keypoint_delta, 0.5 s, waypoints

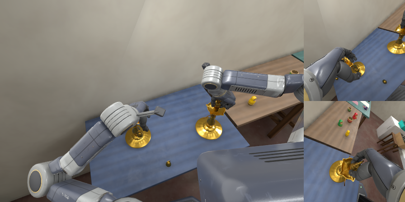R 258 622 472, -15 99 7, 98 14 16, 19, tips 16 29 124, 23 63 125, 6 64 125, -10 43 56, -22 42 51. L -64 539 341, 18 98 1, 4 0 -100, 44, tips 15 -17 124, 23 -76 125, 7 -77 125, -10 -40 66, -21 -39 60. Base. Camera 842, -6 77 64, 100 8 0

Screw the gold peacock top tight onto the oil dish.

R501499511499498453495501502t500495500i500505500m500505500r500500500l500500500 L500500500499500495499500504t500500500i500500500r500500500l500500500 B500500500
